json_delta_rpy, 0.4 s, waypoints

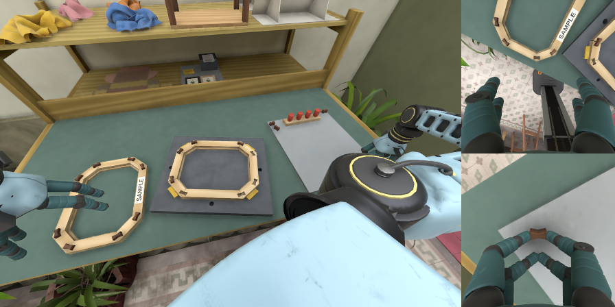R 59 -719 897, 0 0 -100, 78 63 0, 19, tips 19 -17 130, 19 18 131, -19 6 127, -19 -6 127. L 385 145 1105, 0 0 -100, 0 -100 0, 112, tips 19 66 131, 19 -66 131, -19 -66 131, -19 66 131. Base. Head -39 52. Camera 110 -49 1428, 48 -39 -79, -62 -78 0

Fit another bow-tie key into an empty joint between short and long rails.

{"right": {"position": {"x": 38.5, "y": 36.8, "z": 63.2}, "rotation": {"roll": -0.1, "pitch": 0.0, "yaw": -0.5}, "grip": 0.04, "thumb": {"thumb_x": 0.0, "thumb_y": 14.3, "thumb_z": -6.2}, "index": {"index_x": 0.0, "index_y": -25.0, "index_z": -11.0}, "middle": {"middle_x": 0.0, "middle_y": -10.2, "middle_z": -5.1}, "ring": {"ring_x": 0.0, "ring_y": 9.4, "ring_z": -4.4}}, "left": {"position": {"x": -0.3, "y": 0.2, "z": 0.1}, "rotation": {"roll": -0.1, "pitch": -0.1, "yaw": 0.0}}, "base": {"forward": -0.2, "left": -0.4, "turn_left": 0.0}, "head": {"pan": 0.3, "tilt": 0.0}}
